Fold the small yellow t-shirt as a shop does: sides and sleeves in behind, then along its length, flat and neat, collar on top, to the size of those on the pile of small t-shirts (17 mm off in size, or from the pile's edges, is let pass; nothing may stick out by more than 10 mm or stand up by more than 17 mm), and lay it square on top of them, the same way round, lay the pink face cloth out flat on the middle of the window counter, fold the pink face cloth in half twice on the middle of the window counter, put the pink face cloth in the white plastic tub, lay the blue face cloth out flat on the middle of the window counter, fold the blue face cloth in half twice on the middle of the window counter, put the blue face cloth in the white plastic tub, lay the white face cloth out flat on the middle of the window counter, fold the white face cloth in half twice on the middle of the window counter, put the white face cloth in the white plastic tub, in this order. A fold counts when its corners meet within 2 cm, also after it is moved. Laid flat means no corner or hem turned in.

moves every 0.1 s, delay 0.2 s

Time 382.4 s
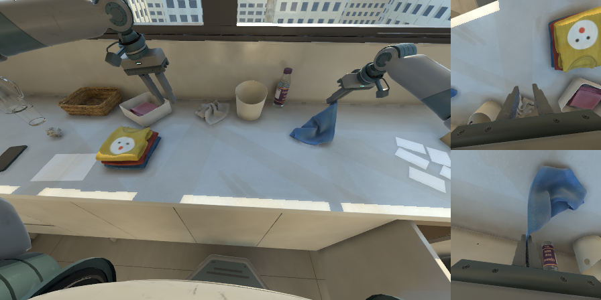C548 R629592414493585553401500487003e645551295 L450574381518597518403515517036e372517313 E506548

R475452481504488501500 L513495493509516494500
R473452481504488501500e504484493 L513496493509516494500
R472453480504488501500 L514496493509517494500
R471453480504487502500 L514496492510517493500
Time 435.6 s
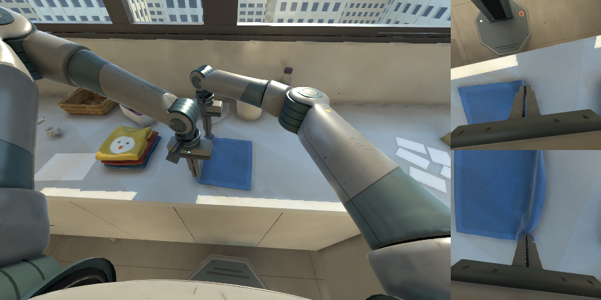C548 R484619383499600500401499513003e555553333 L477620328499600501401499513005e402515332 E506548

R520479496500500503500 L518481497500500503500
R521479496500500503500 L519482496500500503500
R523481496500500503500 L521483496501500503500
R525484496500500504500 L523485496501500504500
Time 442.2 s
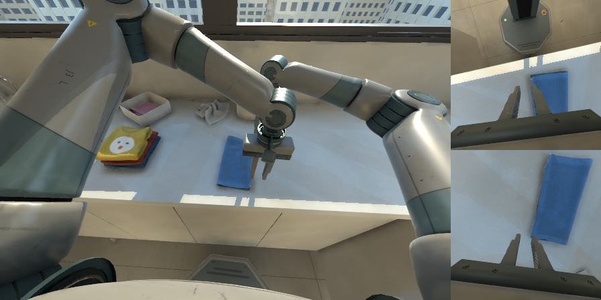C548 R542611376500600500401500513029e609550323 L531611320500600500401500513030e456509338 E506548

R499498499500496500500 L494499499500504499500
R499497499501493500503 L489498500500507499500
R499497499501490500500 L484498501500510499500
R499496498501489501500 L481498501500512499503
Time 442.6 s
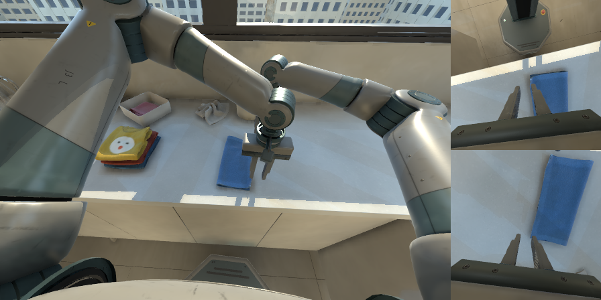C548 R542611376500600500401500511032e609550323 L531611320500600500401500516030e455509338 E506548

R499496497501487501500 L479498501500514499500
R499496496501486501500 L479498502501515499500
R499497495501485501500 L478498502501516499500
R499497495501485501503e503498499 L477498502501517499500
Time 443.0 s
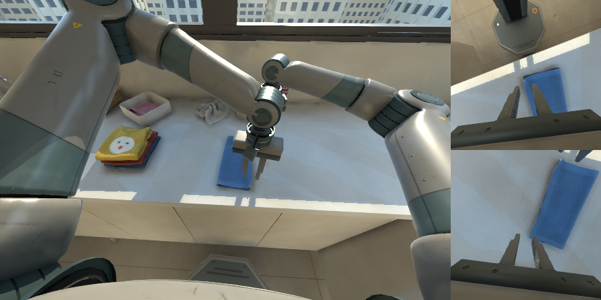C548 R542610375499600501400499497032e610550323 L525610321501600500404501529033e449510339 E506548

R499497494501484501500 L476498502500518499500
R499497493501482501500 L475498503501518498503
R498497491501481501500 L476499503501519498500
R498498490501481501500 L476499502501520498500
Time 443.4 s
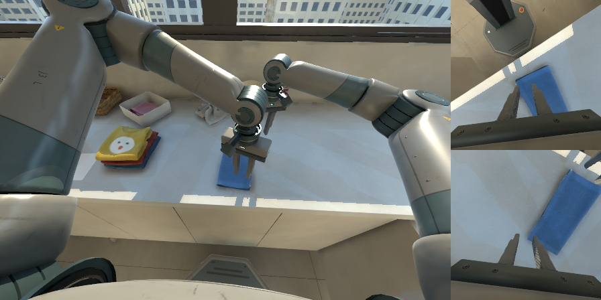C548 R542609374497600502402498479035e611550322 L517610322503600501412502548033e439511339 E506548

R498498489501480501500 L477499502501521499500
R499498488501480502504 L478499502501522499504e472506497
R498498487501479502500 L480499502500523499500e473506497
R498498486501479502500 L482499502500523498500
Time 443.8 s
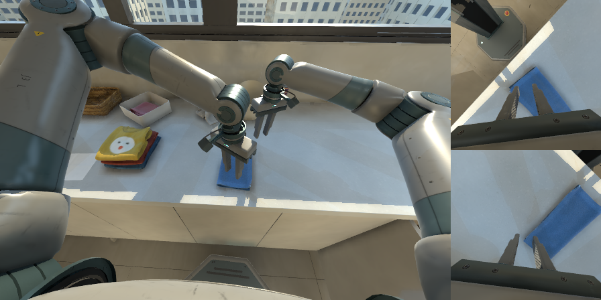C548 R542609371496600502410497457035e614550321 L509610324506600501426504567040e429513339 E506548

R498498486501478501500 L485499502501523498500
R498499485501478501500 L487499502501523498500
R498499484501479501500 L491499501501522499500
R497500483501481501503 L494499501501520499503
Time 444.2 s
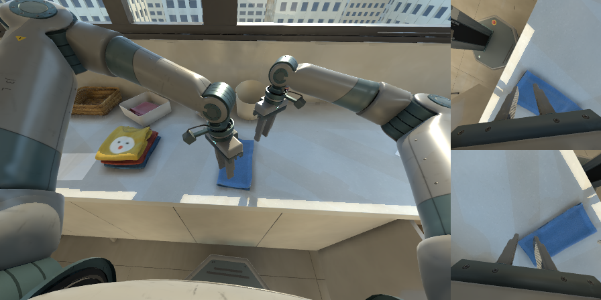C548 R541608366493600502423496436039e617551319 L504609325508600499447505585040e420515338 E506548

R496500482501484501500 L496500501501517499500
R495501480501486501500e505502497 L496501501501514498500
R493502478501488501500e505500497 L496502501501513498500
R491503476501488501500 L497503501502512499500
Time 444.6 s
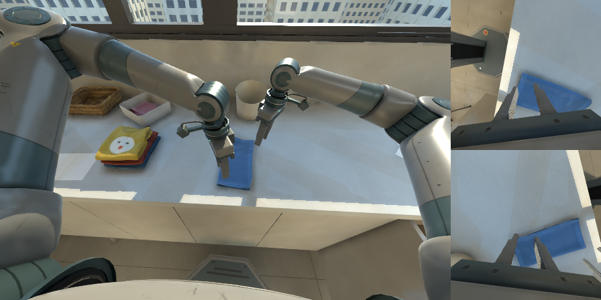C548 R540608361491600502439496421042e619552318 L501609325509600498468504595043e415518338 E506548

R489504474501488501500 L497503501502512499500
R488505472501488501500 L498504501502511499500
R487505471501489501500 L498504501501511499500
R486505471502489501500 L498505500501511499500
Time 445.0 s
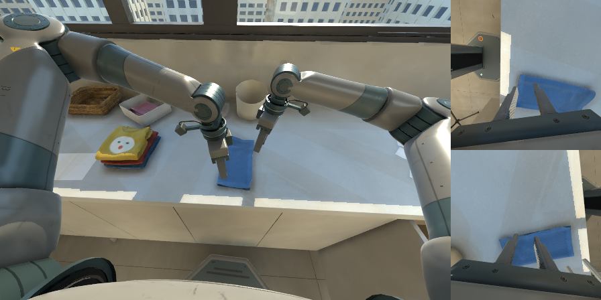C548 R537609353490599502451497413042e620552317 L500610326511599499482503598043e413520338 E506548

R486505471501490501500 L498505500501511499500e497506501
R486506470501490501500 L499506500501511499500e497505501
R486507471501491501500 L499505501501510499500
R486507471501491501500 L500505501501509498500
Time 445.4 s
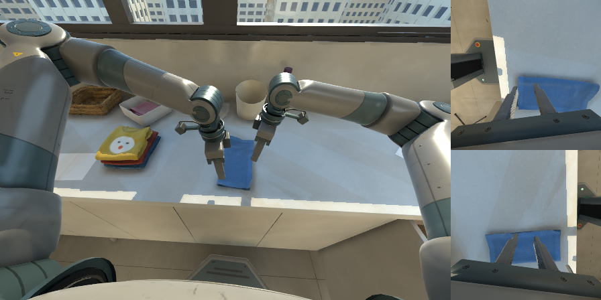C548 R533612344489599503463498407042e621554317 L500612327512599498495502600043e411522338 E506548

R486506473501491501500 L499505501501508499500
R487506473501492501500 L499505500501508499500
R488506475500492501500 L499505500501508499500
R489505476500493500500 L500504500501507499500
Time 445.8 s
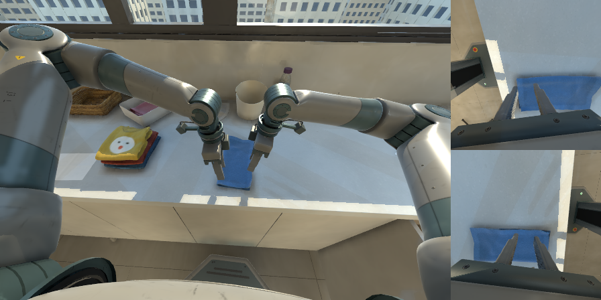C548 R528614335487599503473499404042e619556318 L500614327513599498506501600043e410524338 E506548

R489505478500494500500 L500504500501507499500
R490504481501495500500 L500503500501506499500
R494503487
R497501493500498500500
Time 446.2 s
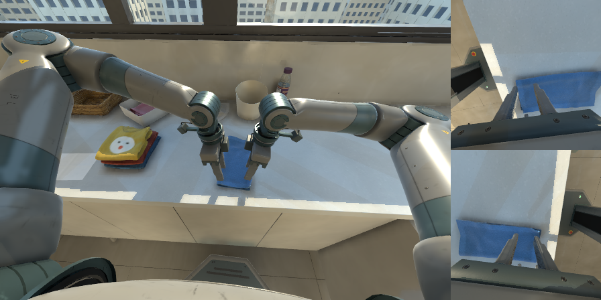C548 R524616327487599503480500402042e617558319 L500616328514599498515500599043e410526338 E506548

hold
hold
L500500499
hold
hold
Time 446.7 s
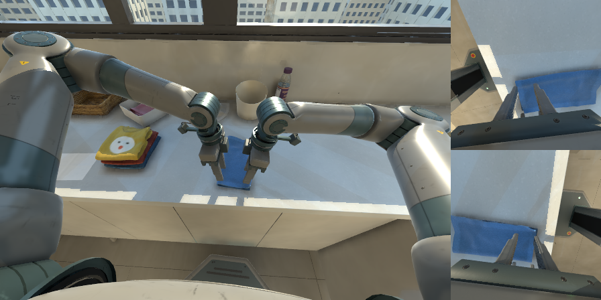C548 R523617325487599502483500401042e616559320 L500617328514599498517500599043e409526338 E506548

R501499499 L501500498
hold
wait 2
R500500499 L500500499
R500502499 L500502499
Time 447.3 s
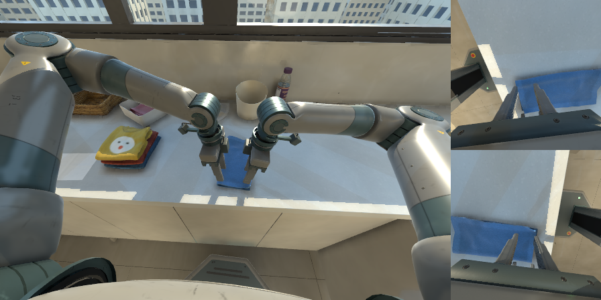C548 R523617325487599502483500401042e616559319 L500617327514599498517500599043e409527339 E506548

R500505499 L500506499
R500508500 L500509499
R500510500 L500511499
R500511500 L500512499
R501511500 L500512499
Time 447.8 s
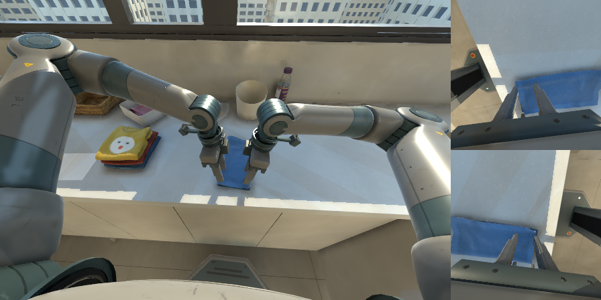C548 R523618325487599502483500401042e616560319 L500619327514599498517500599043e410528339 E506548

R501511499 L500512499
R501511499 L500511499
R501510499 L500509499
R501509499 L500507500500500500497
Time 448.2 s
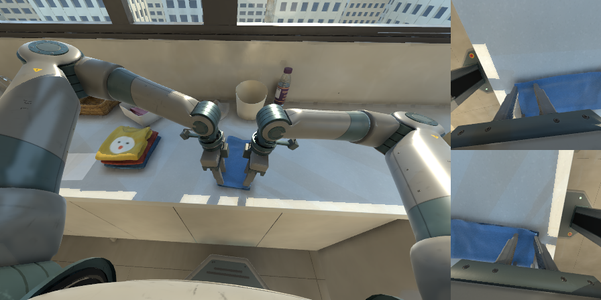C548 R523622325487599502483500401042e616562319 L500623327514599498517500599043e410531340 E506548

R501507499 L500506499500500500496
R501506499500500500497 L500505499
R501504499500500500509 L500503499500500500503
hold
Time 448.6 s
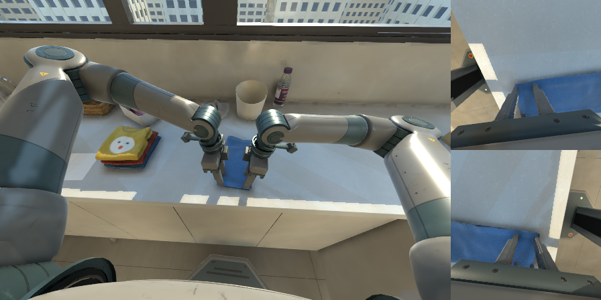C548 R524626325487599502483500401042e617565318 L500626328514599497517500599039e411533340 E506548

hold
R500502499500500500500
hold
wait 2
R501501500500500500496 L500501500500500500496
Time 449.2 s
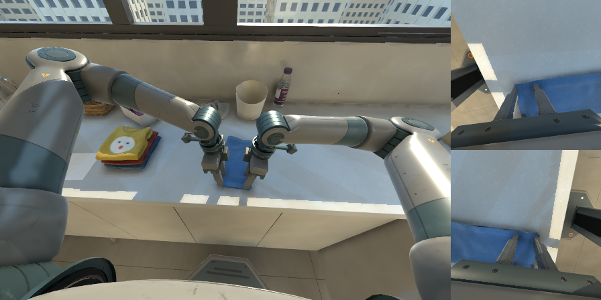C548 R524626325487599503483500401041e617565318 L500626328514599498517500598042e411534341 E506548

R501501501 L500501501
R501502502500500500496 L500501502500500501496
R501502503 L500501503
R501502503500500500496 L500501503500500500496e502498500
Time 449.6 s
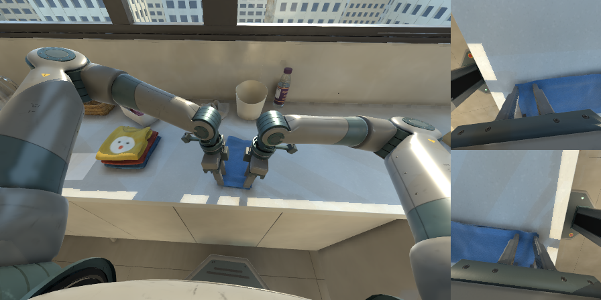C548 R524626326486599503483500401034e617565318 L500626328514599498517500598035e411534341 E506548

R501501504 L500502504e501500500
R501501504500500500496 L500502504500500500496
R501502504 L500501504
R501502503500500500496 L500501503500500500496
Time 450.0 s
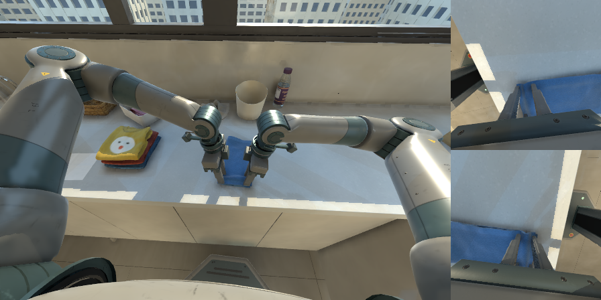C548 R524627327486599503483500401026e617565318 L500627329514599498517500598027e411533341 E506548

R501502503 L500502503
R501502503500501500496 L500502503500500500496
R501502504 L500502504
R501502503500500500496 L500502504500500501496
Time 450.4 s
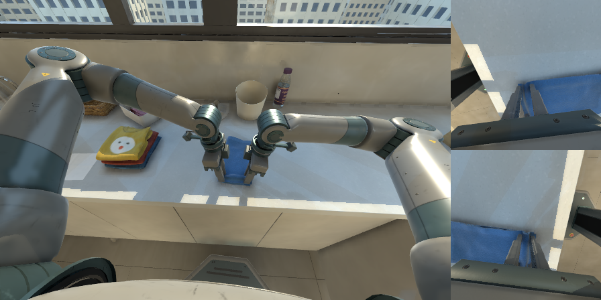C548 R524627328486599503483500401018e618565318 L500627331514599497517500598020e411533341 E506548

R501502503 L501502504
R501502502500500500496 L500502502501499500496
L500502501
R501501501500500499497 L499502500501500500496
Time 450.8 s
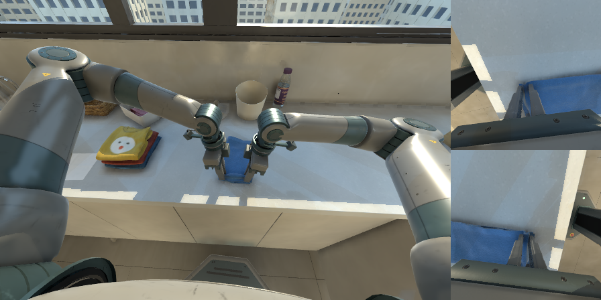C548 R525627329486599503483500401013e618565318 L501627332514599497517500598014e411533341 E506548

hold
R500502500500500500497 L500502500500500501497
R500502500500501500497
R500502500500501500497 L500502500500500500497
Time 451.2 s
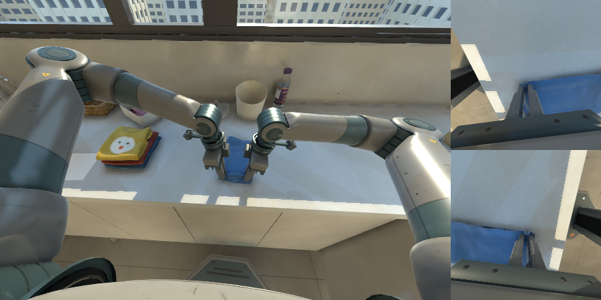C548 R525627329486599502483500401012e618565318 L501627332514599498517500599012e411533341 E506548

L499502500500500500497
R500502500500500500497 L499502500500500500497
R501499501 L499500501
R501495502 L500495502
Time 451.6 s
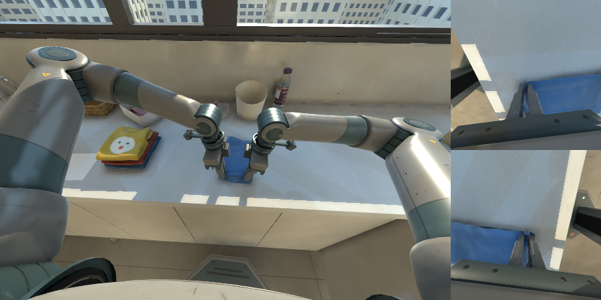C548 R525627330486599502483500402011e618565318 L501627332514599498517500599011e411533341 E506548

R501491505 L500490505500500501497
R501487506499500500500 L500486506
R501484507 L501484507499500501500
R501482507 L501482509499500500497
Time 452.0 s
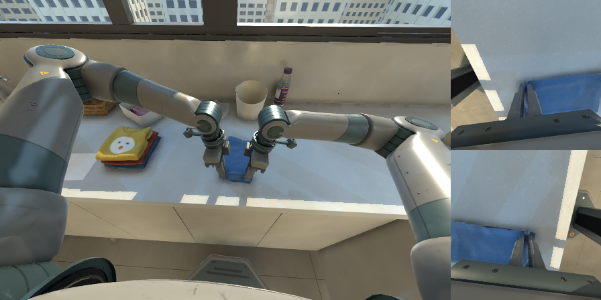C548 R525625330486599502483500401011e618565317 L501625333514599497517500599009e411533340 E506548

R502481510499500500500 L502481510
R502481511 L502480512499500500500
R502481513498500500500 L502480514498500500500
R502480515498500500500 L502479516
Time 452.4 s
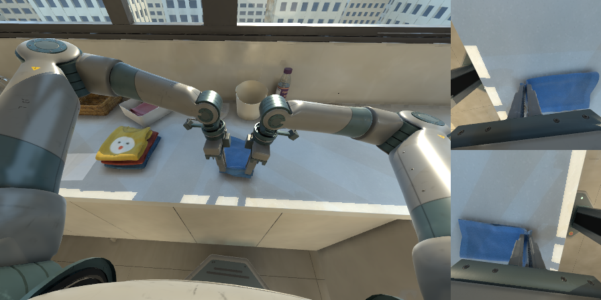C548 R525619334486599501483498401011e618561318 L501619336514599496517501599008e410530340 E506548

R503480517498500500500 L503479518497500501500
R503480519498500500500 L503480519497500501500e506492500
R504484520496500500500 L504483521496500501500
R504486522495500501500 L504486523495500501500
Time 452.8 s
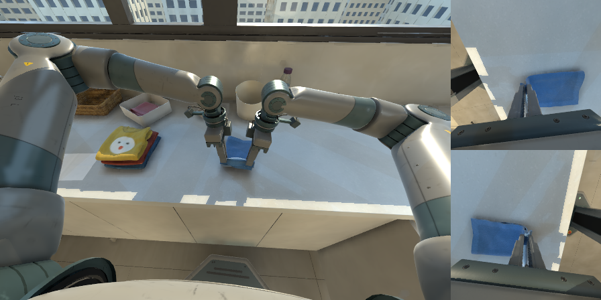C548 R526613339486599498483496402011e617557319 L502612342513599493517504599008e410527339 E506548

R504490524494500501500 L504489525494501501500
R504493525493500501500e491497505 L504492526493501501500
R504497525492500501500e489499506 L504497526492500501500
R504502525492500501500e487502507 L504503526491500501500
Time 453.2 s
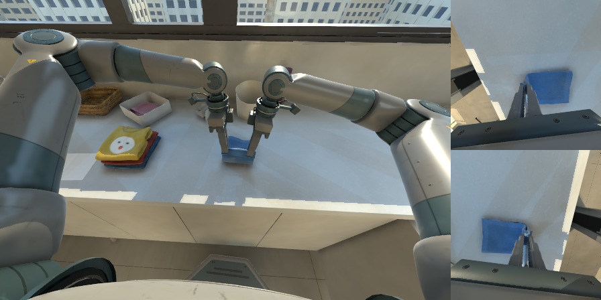C548 R527608347485598492483489402011e616555320 L504607350512598487517511598008e413526340 E506548

R504508524492500501500e486506507 L504509525491500502500
R504512522492500501500 L504513524492500502500
R503514521492500501500 L504514522492500502500
R503514519492500501500 L503515520493500501500
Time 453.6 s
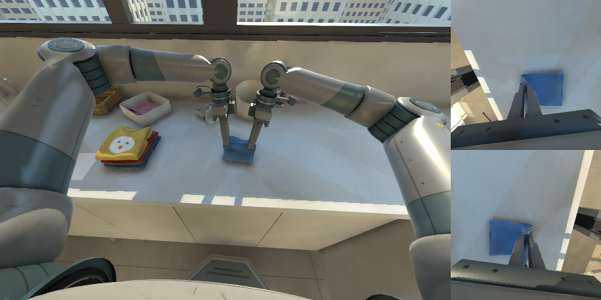C548 R529609355483597482484479404011e612554322 L505608359510597477517521596008e419530342 E506548

R503514518493501501497 L503515518493500501500
R502514516493501501500 L502515517493500501500
R503514515493500501500 L502515516493500501500
R503513514494500501500 L502514515493500501500e528518505
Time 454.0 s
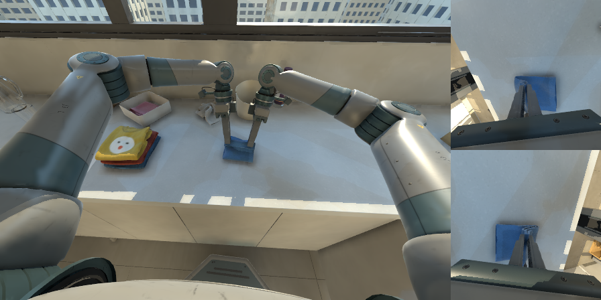C548 R530614362482594473484470406011e606558324 L507614366509594468517530594008e427537344 E506548

R502512513495500501500 L502513513494500501500e527516504
R502511512495500501500 L502513512495500501500e526516503
R502510510496500500500 L502511511496499501500e524514502
R501510509496500500500 L501510509497500501500e523514502
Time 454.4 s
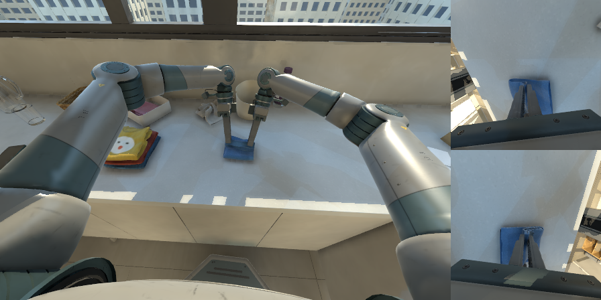C548 R531619367480592465484462409011e601561326 L507619371508591460516538591008e435543346 E506548

R501507506 L501508507498500501500
R501504503
hold
hold
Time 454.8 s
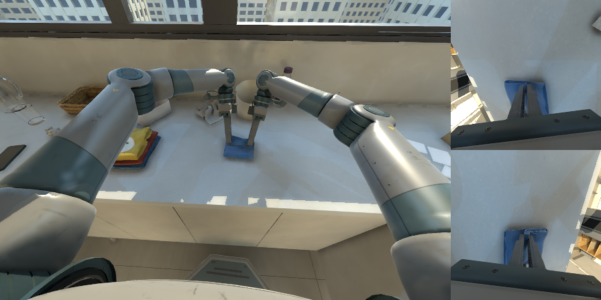C548 R531622370480590461485458411011e596562327 L508622375507590457516542589008e441546346 E506548

L499500499
hold
L499500500500500500504
R500499501503500500500 L500499501503500500500
R500498502506500499513 L500498502505500499513
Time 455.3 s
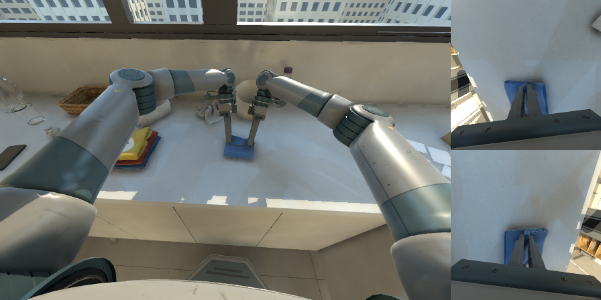C548 R532622371480590461485458411011e595563328 L508622375507590457516542589008e442547347 E506548

R501497504508500499500 L501497503508500499500
R500497505509500499511 L501497504509500499512
R501497507509500499500 L501497505509500498500
R501498507509500499500 L501498507509500498500
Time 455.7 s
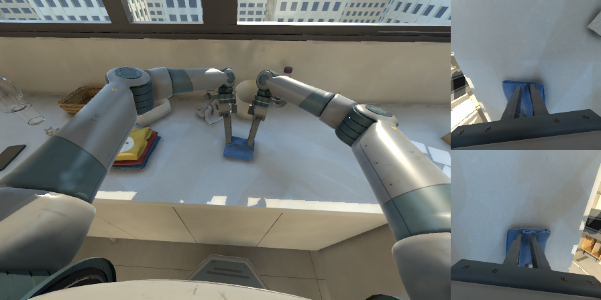C548 R531622371480592466484462409024e597562327 L508622376508592461516538591024e440545346 E506548

R502499510509500499500 L501499510509500498500
R502499512509500499500 L502499513509500499500
R503500516509500498500 L503499516509500499500
R503500519509500498500e497495501 L503500519509500499500
